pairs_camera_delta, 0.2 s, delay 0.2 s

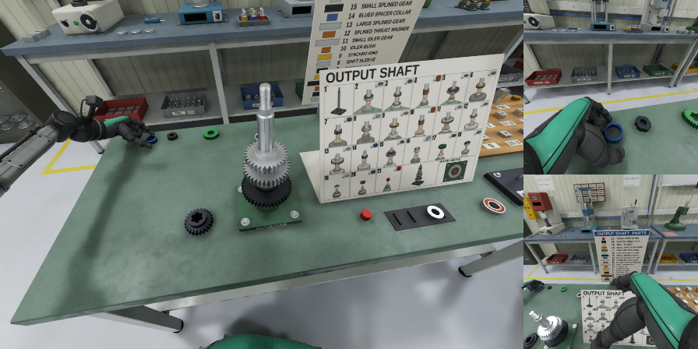R 299 -234 157, -59 48 65, 11 -75 65, 96, tips 15 -12 123, 21 106 124, 4 106 125, -13 107 122, -28 104 102. L -383 -122 679, 62 40 68, 24 72 -65, 35, tips 15 -13 124, 15 -81 126, 6 -44 75, -10 -40 66, -21 -39 60. Base. Camera 432, -3 -66 -75

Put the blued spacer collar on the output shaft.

R: position x=+0 y=+0 z=+0 thumb thumb_x=+0 thumb_y=+0 thumb_z=+0 | L: position x=+0 y=+0 z=+1 rotation rx=+0.0 ry=+0.0 rz=+0.0 grip=-9 thumb thumb_x=+0 thumb_y=-6 thumb_z=+0 index index_x=+0 index_y=+6 index_z=+0 middle middle_x=-1 middle_y=+0 middle_z=+0 ring ring_x=+0 ring_y=+0 ring_z=+0 little little_x=+1 little_y=+0 little_z=+0 | base forward=+0 left=+0 turn_left=+0.0
